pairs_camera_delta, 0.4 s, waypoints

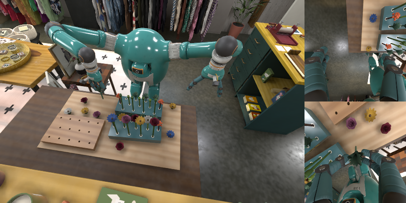R -314 -72 834, -5 61 79, -82 -48 32, 28, tips 0 -22 145, 12 22 146, -12 23 146. L 255 -54 689, -5 61 79, -98 -17 8, 126, tips 0 75 145, 12 -74 147, -12 -74 147. Base. Camera 823, 5 -61 -79

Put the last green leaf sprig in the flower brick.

R: position x=+130 y=-38 z=+35 rotation rx=+0.4 ry=-3.5 rz=-4.9 grip=-15 thumb thumb_x=+0 thumb_y=+7 thumb_z=-2 index index_x=+0 index_y=-6 index_z=-2 middle middle_x=+0 middle_y=-5 middle_z=-1 | L: position x=+0 y=+0 z=+1 | base forward=+0 left=+0 turn_left=+0.0
